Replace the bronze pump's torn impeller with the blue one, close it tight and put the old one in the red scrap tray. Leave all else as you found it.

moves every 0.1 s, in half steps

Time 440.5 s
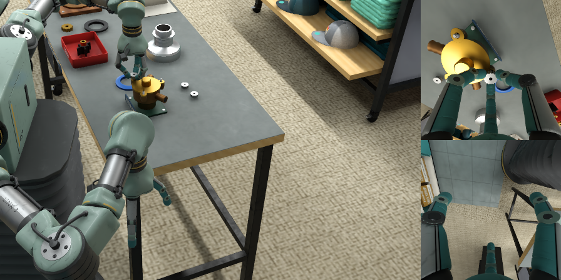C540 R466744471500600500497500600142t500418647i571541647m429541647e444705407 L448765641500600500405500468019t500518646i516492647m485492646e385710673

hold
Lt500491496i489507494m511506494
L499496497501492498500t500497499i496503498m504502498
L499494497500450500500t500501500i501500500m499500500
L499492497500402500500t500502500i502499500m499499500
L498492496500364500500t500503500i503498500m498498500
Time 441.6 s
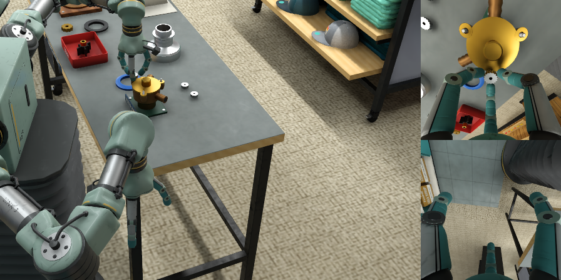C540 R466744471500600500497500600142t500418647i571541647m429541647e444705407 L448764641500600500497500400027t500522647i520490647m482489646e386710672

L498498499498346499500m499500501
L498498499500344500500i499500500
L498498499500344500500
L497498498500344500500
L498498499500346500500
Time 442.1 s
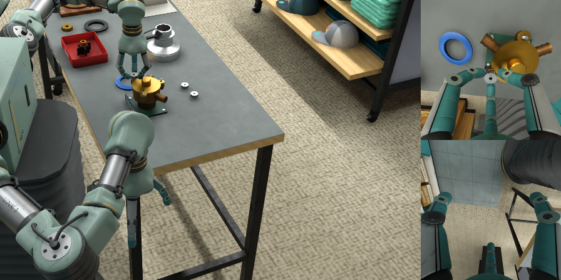C540 R466744471500600500497500600142t500418647i571541647m429541647e444705407 L449765641500600500594500465027t500522647i519490647m481489647e386711672

L497496498500346500500
L498496499500346500500
L498496499501346498500
L498498499500346500500
L497498498500346500500
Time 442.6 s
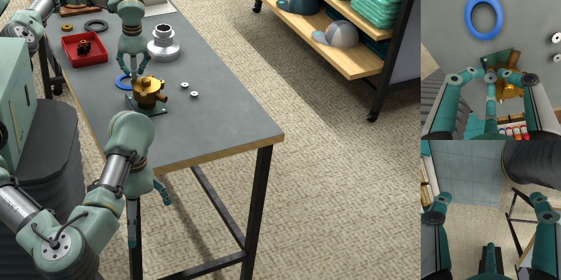C540 R466744471500600500497500600142t500418647i571541647m429541647e444705407 L448764641500600500572500569027t500522647i519490647m481489647e386711672

L498498499498344499500
L498498499500344500500
L498500499500346500500
L498502496500354500500t500495500i496502500m505503500
L498502496500396500500t500494500i495502500
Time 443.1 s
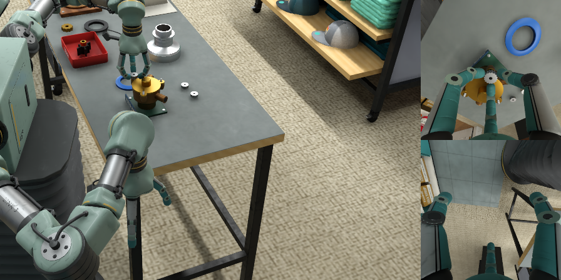C540 R466744471500600500497500600142t500418647i571541647m429541647e444705407 L449765641500600500470500595026t500521647i519490647m482490647e386711672

L497502498500452500500i495502500m506503500
L497500498500530500500t500498499i498501499m502501499
L497500498500594500500t500494497i493503497m507505496
L498500499500634500500t500490495i488507493m512508492
L498500499500650500500t500488494i486509492m516508491
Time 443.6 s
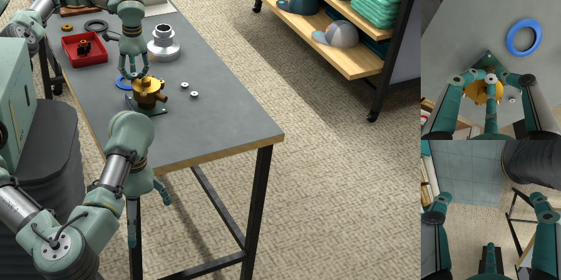C540 R466744471500600500497500600142t500418647i571541647m429541647e444705407 L448765641500600500488500599020t500518647i515490647m484492647e386711672

L498498499500654500500i487509493
L498498499501654498500
L498498499501656498500
L498498499501656498500i488510493
L498498499502656501500
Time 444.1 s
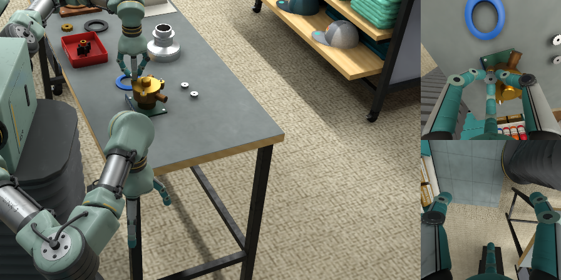C540 R466744471500600500497500600142t500418647i571541647m429541647e444705407 L448765641500600500584500554019t500518646i515490646m485492647e385711672

L498498499502654501500
L498498499502654501500
L498498499500654500500
L498498499501654498500
L498498499501654498500
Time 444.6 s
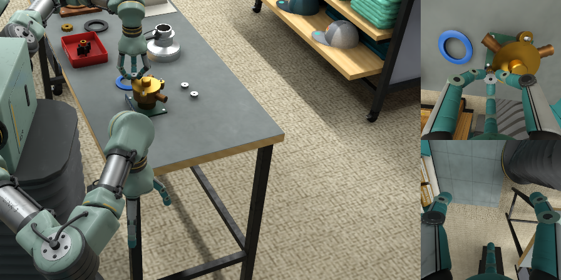C540 R466744471500600500497500600142t500418647i571541647m429541647e444705407 L448765641500600500585500448019t500518646i515491646m485491647e386711672

L498498499500656500500
L498498499500656500500
L499498497500656500500
L499498497500654500500
L499498497502654501500
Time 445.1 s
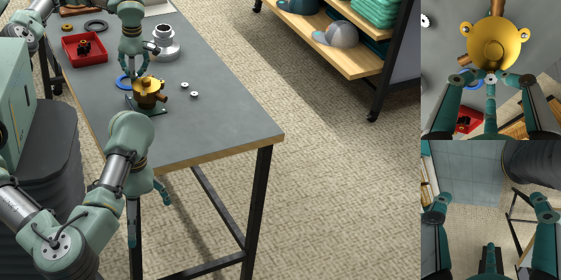C540 R466744471500600500497500600142t500418647i571541647m429541647e444705407 L448765641500600500489500401019t500518646i515491646m485491647e385711672

L499498497502654501500
L499498497500656500500
L499498497500648500500
L499498497500606500500
hold
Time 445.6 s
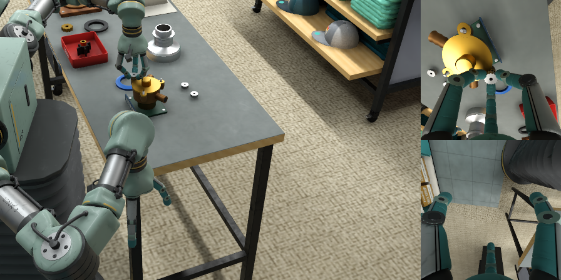C540 R466744471500600500497500600142t500418647i571541647m429541647e444705407 L448765641500600500408500460019t500518646i515491646m485492647e386711672

hold
L498498496500504500500
hold
hold
Lt500494498i494505497m508503497
L498496496500492500500t500501500i499500500m501500500
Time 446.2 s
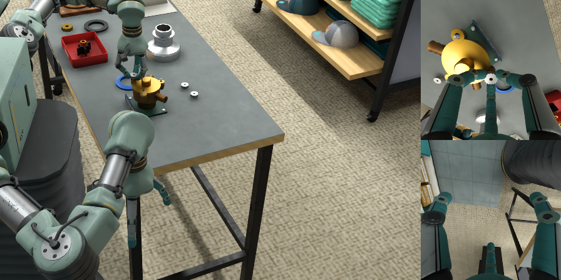C540 R466744471500600500497500600142t500418647i571541647m429541647e444705407 L448765641500600500405500468020t500518647i515491646m484492647e386711672

L498492496500450500500t500502500i501499500m499499500
L498490496500402500500t500503500i502499500m498499500
L497492498500364500500i502499499m498499499
L498494499500350500500
L498496499500346500500
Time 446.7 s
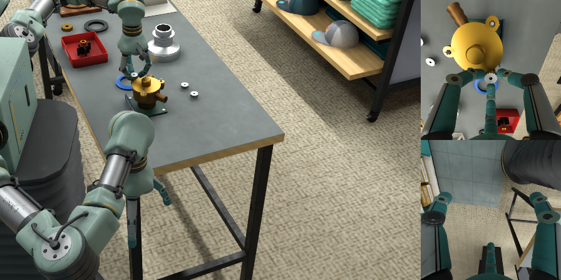C540 R466744471500600500497500600142t500418647i571541647m429541647e444705407 L448764641500600500454500411026t500521647i518490646m482490647e386711672

L498498499498346499500
L498498499499346497500m499500500
L498498499500346500500i501500501
L497496498500346500500
L497498498500344500500
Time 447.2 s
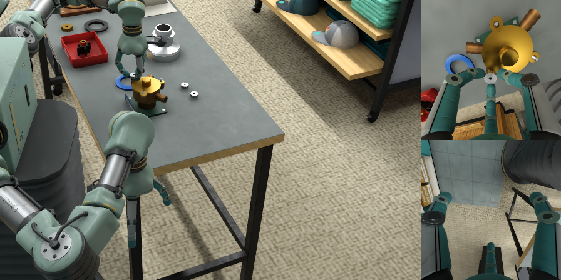C540 R466744471500600500497500600142t500418647i571541647m429541647e444705407 L449764641500600500551500414027t500521647i519489647m481490647e386711672

L497498498500344500500
L498498499500346500500m500499500
L498496499500346500500
L498496499500346500500
L497498498500344500500
